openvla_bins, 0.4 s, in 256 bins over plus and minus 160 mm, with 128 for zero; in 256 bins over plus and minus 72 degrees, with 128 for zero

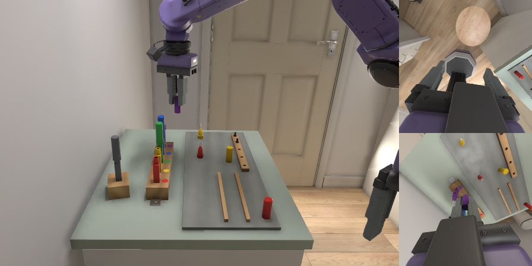R -59 -90 816, -2 92 40, 92 17 -35, 17. L 250 137 343, -3 92 40, -58 -34 74, 94. Camera 421, 3 -92 -40

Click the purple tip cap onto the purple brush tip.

110 131 130 128 115 123 1 128 128 128 128 128 128 255
